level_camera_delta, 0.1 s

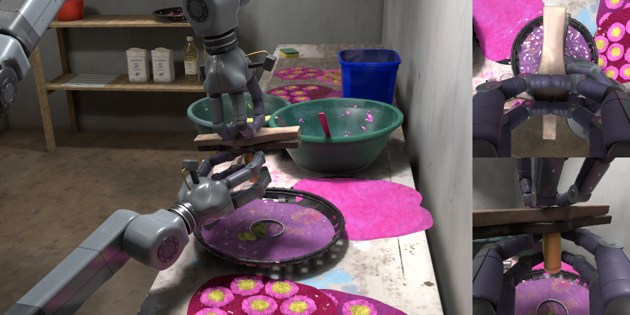R 9 461 1066, 64 -23 73, 73 -11 -68, 24, tips 21 -21 175, 22 23 175, -22 23 175, -22 -20 174. L 3 407 1067, 21 98 5, -30 11 -95, 0, tips 22 6 153, 22 -7 153, -22 -7 153, -22 6 152. Camera 1380, -2 39 92, 100 4 0

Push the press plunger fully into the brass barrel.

R497476501503500497485t502529486i500459479m500460480r500539479 L501527502500500501500t499486491i500523485m500523485r500478486
